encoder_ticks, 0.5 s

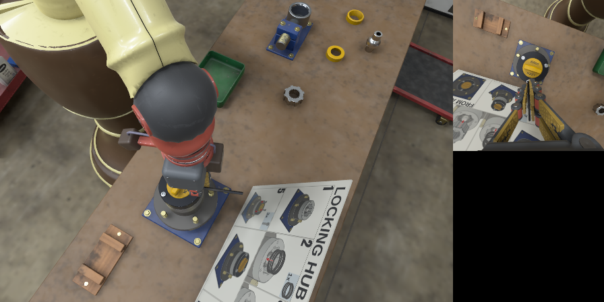R joints 35 18 27 85 0 49 -48, 526 -349 192, 0 -1 -100, -22 98 -1, 4. Torso joints 257. Camera 629 -487 726, -13 38 -91, 94 35 1
2447,2256,2355,3017,2043,2606,1507,4,257

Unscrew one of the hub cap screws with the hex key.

2453,2255,2357,3015,2041,2605,2215,0,257
